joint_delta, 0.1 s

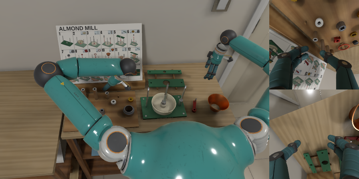R joints 105 79 -66 91 101 -89 -127, 562 -293 100, 3 11 -99, -96 27 0, 74, tips 0 -46 145, 12 45 147, -12 45 146. L joints 134 76 -98 129 -100 95 -141, 480 261 120, 34 40 -85, -76 65 0, 30, tips 0 24 145, 12 -23 146, -12 -23 147. Torso joints 369. Base. Camera -191 206 890, 63 -8 -77, -9 -100 2

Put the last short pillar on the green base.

R500500500500500500500501t500500500i500500500m500500500 L473507488504465483503501t500500500i500500500m500500500 B500500500
